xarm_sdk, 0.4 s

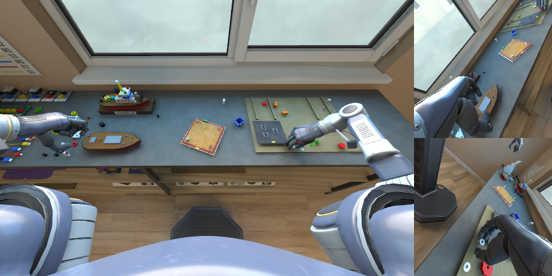R 439 -416 29, 0 3 -100, -1 100 3, 24, tips 15 27 125, 24 66 125, 6 66 126, -10 40 66, -21 39 60. L 344 419 232, 0 -1 -100, -88 48 0, 21, tips 17 -22 107, 17 -72 108, 6 -43 74, -10 -40 66, -21 -39 60. Base. Head 0 57. Camera 102 0 630, 54 0 -84, 0 -100 0
right.set_servo_cartesian([438.6, -415.7, 29.0, 178.4, 0.1, -179.5])
right.set_gripper_position(208)
right.move_thumb(15.0, 27.4, 124.7)
right.move_index(23.5, 65.7, 125.3)
right.move_middle(5.9, 66.2, 125.6)
right.move_ring(-10.2, 40.3, 65.9)
right.move_little(-21.1, 38.8, 59.7)
left.set_servo_cartesian([344.2, 419.2, 232.0, -179.8, -0.4, -118.9])
left.set_gripper_position(182)
left.move_thumb(17.0, -22.2, 106.6)
left.move_index(16.7, -72.0, 107.5)
left.move_middle(6.1, -43.4, 74.2)
left.move_ring(-9.7, -40.2, 66.3)
left.move_little(-21.4, -39.1, 59.7)
base.move(0.0, 0.0, 0.0)
head.move(0.0, 57.3)

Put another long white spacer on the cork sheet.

right.set_servo_cartesian([438.6, -415.8, 29.1, 178.4, 0.2, -179.5])
right.set_gripper_position(67)
right.move_thumb(15.0, 36.9, 124.8)
right.move_index(23.6, 57.8, 125.5)
right.move_middle(5.9, 56.7, 125.7)
right.move_ring(-10.4, 40.5, 65.9)
right.move_little(-20.8, 38.8, 59.8)
left.set_servo_cartesian([344.3, 419.2, 232.0, -179.8, -0.5, -118.9])
left.set_gripper_position(183)
left.move_thumb(17.3, -22.5, 106.7)
left.move_index(16.7, -72.1, 107.6)
left.move_middle(6.1, -43.2, 74.7)
left.move_ring(-9.8, -40.5, 66.7)
left.move_little(-21.1, -38.4, 58.9)
